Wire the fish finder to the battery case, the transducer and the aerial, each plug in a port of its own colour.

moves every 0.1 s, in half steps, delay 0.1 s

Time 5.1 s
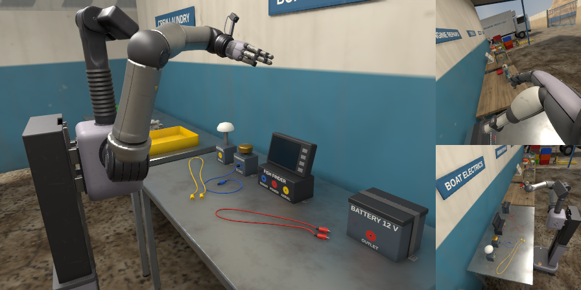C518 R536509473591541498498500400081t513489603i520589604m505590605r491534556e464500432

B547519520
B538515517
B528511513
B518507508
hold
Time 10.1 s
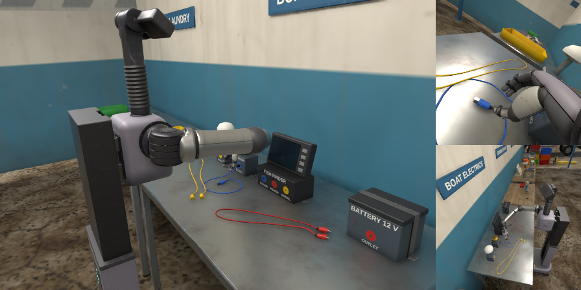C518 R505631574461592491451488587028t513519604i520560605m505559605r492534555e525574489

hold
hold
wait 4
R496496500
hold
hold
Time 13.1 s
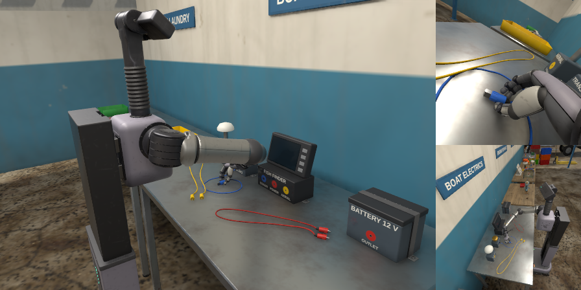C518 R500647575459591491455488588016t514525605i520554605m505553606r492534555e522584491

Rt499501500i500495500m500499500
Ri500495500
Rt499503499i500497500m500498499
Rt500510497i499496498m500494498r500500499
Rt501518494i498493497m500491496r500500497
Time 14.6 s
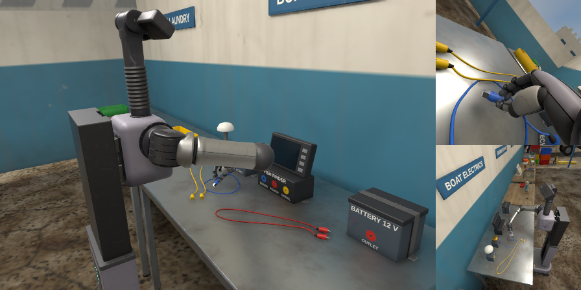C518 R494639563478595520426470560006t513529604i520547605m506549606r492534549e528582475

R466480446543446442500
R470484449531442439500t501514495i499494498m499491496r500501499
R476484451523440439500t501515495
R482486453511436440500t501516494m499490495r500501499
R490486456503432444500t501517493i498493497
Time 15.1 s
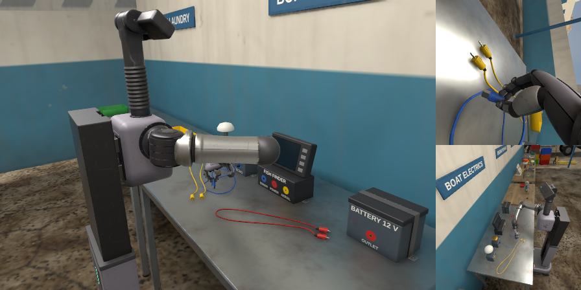C518 R489635553505590543401498517006t513530604i520547605m506550606r492535547e531574466

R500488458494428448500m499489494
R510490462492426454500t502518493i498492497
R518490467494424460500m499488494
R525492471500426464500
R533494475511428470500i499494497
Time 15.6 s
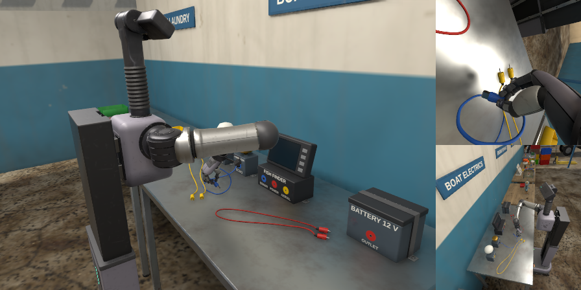C518 R491632544512587548415535459000t514536602i519543604m506545603r492536547e531562470

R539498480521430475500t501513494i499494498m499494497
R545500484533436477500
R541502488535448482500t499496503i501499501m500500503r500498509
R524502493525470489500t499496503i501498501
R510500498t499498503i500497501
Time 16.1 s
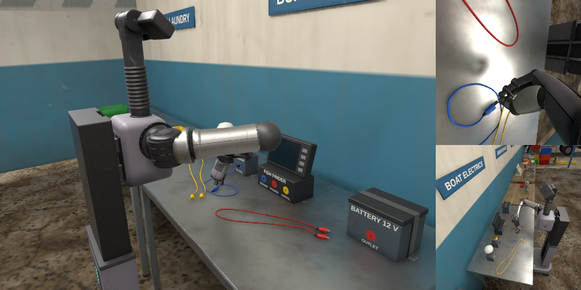C518 R499632541502575566444555438000t514536603i520544605m505542604r492534551e531562463

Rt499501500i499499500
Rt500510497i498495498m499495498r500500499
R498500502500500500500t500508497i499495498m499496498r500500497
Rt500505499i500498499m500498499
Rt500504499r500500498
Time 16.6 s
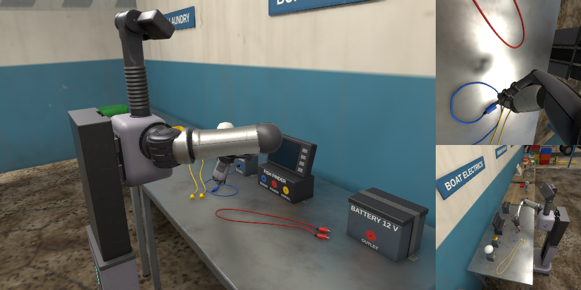C518 R499632541500573568446558438000t513535604i519541605m505540605r492534554e531563461

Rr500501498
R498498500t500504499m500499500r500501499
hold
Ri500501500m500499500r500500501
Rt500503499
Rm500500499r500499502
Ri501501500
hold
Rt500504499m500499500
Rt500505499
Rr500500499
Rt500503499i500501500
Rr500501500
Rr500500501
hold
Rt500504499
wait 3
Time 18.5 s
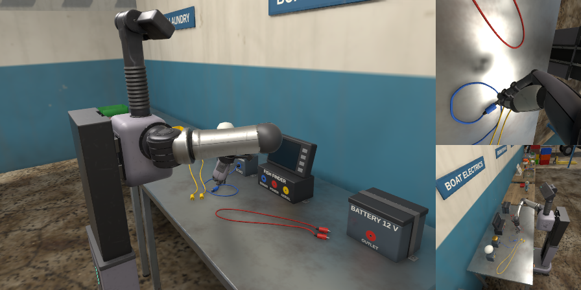C518 R499632541500573568446558438000t513534605i520541605m505541605r492534554e531563460

Rt500503499
hold
hold
hold
Rt500504499
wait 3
R500496506496504504500t500503499
R500492510492510510500
R501484520483520517500t500498499i501505501m500504500
R503480528477532523500t500490500i502513502m500512501r500500501
R506478536471544529500t500485500i501518501m500517500
R506480542467554531500t500487500m500514500r500500501
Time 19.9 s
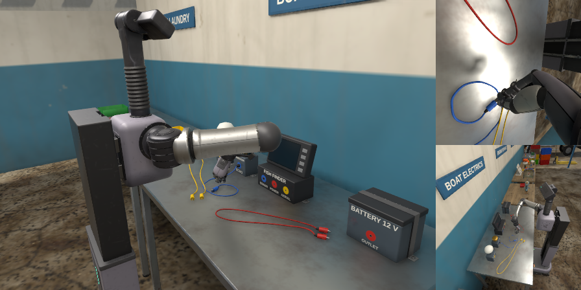C518 R500630543500579562436548440000t512532605i520543606m506545605r492534554e531563464

R506484544471562529500i499512499r500500501
R506488546475568527500i499505499
R506492544483570525500i499502499
R508494544487572527500
R508496544489570532500
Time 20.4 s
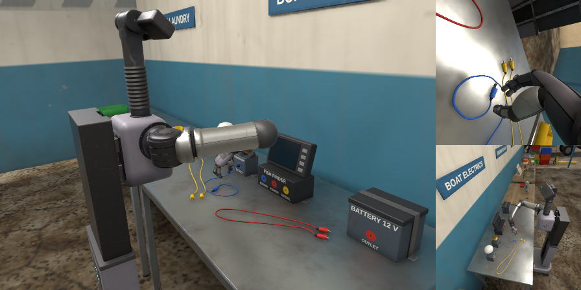C518 R502627552506590543407521470027t513520605i520560606m506559605r492534556e530563472

R508498544484568535500
R508502542476564541500
R508504540468560545500
R508508538460556546500
R506510536452552546500
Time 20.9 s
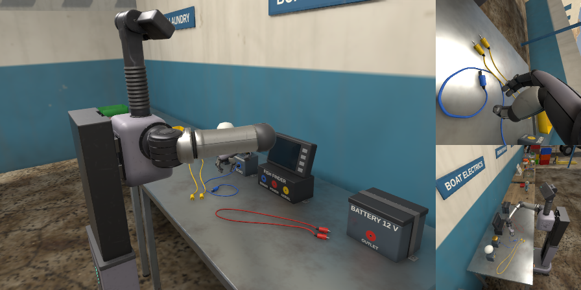C518 R504628560498596527402493518028t513519605i520560605m506559605r492534556e530567476

R504514534444550542500
R503516532440546537500e475538563
R499522528443542529500
R497524522451536524500
R495522516463528514500e480528537
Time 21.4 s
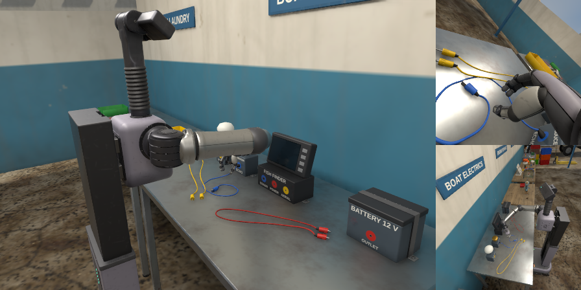C518 R504631566472596492420482557028t513519605i520560605m506559605r492534556e525574489

R495518512476520509500e485524521
R496512506486510503500e490516510
hold
R498500500
hold
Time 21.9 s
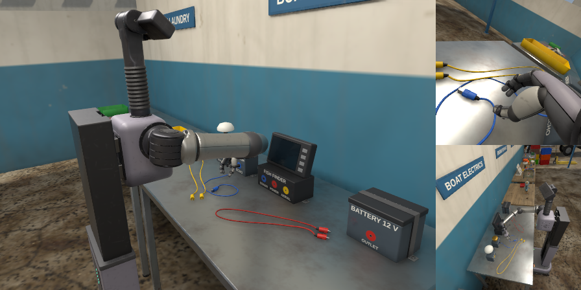C518 R503635568463591479430488571028t513519605i520560605m506559605r492534556e522578494

hold
R492504496500502500500
R485512487500504500500
R473524475500508500500
R463534466502510498500
R458540462502510498500
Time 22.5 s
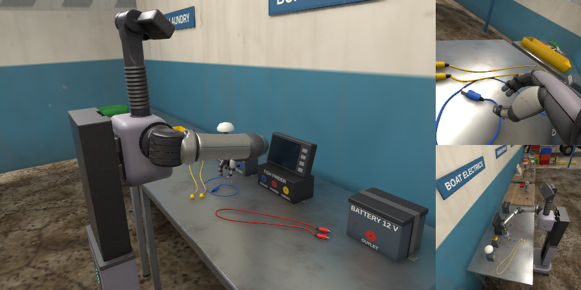C518 R501637566463591480432488573028t513519605i520560605m506559605r492534556e523579491

R458542464500510500500
R463540472
R471536481t500505500i500496500m500495500
R480526489i500495500
R488516493t500505500i500495500m500495500
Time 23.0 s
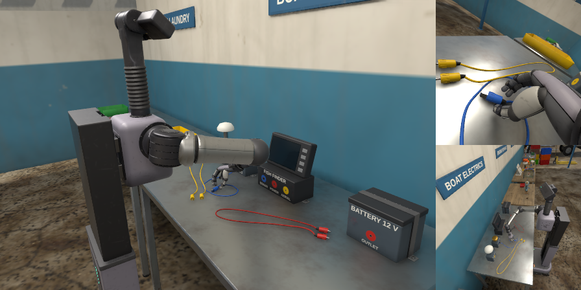C518 R493646560462591482436488576024t513521605i520558605m506557605r492534556e526581483

Rt500505500i500495500m500494500
R496502500t500504500i500495500m500495500
Rt500504500i500495500m500494500
Rt500499500i500494500m500499500
R498502500i500494500
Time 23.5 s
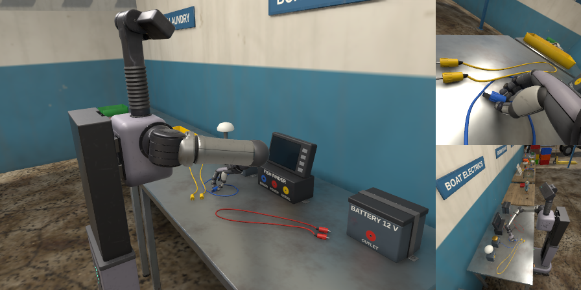C518 R492647559462591482436488576013t513526605i520551606m506551606r492534556e526582483

Rt500502499i500497499m500498499
Rt500511497i499497498m499494498r500500499
Rt501519494i498494497m499491496r500500497
Rt502524491i498490496m499489495
Rt502522492
